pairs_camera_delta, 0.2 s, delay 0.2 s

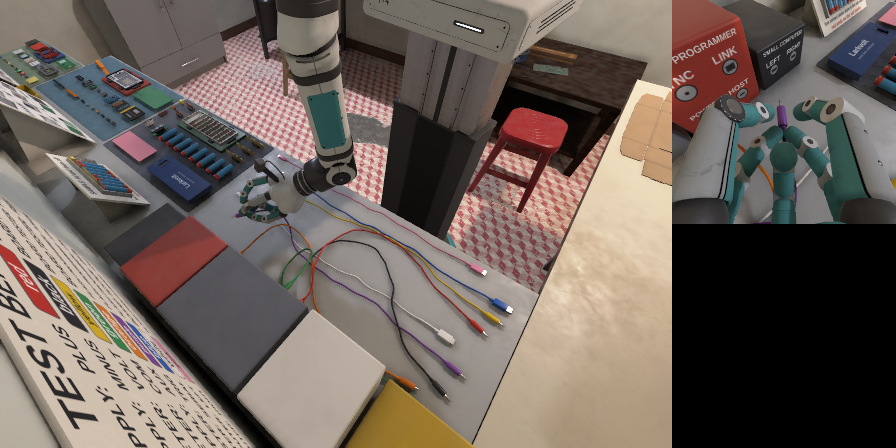R -205 -33 766, -84 37 40, 40 -9 91, 23, tips 0 -29 146, 28 -9 147, 5 6 146, 12 -17 93, -8 -3 147. Base. Camera 669, -3 -60 -80

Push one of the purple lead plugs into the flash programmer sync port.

position x=+17 y=+5 z=-24 rotation rx=-0.6 ry=-11.4 rz=-14.0 grip=-2 thumb thumb_x=+0 thumb_y=+0 thumb_z=+0 index index_x=+0 index_y=+0 index_z=+0 middle middle_x=-1 middle_y=-2 middle_z=-1 ring ring_x=+0 ring_y=+0 ring_z=+0 little little_x=+3 little_y=+1 little_z=-1
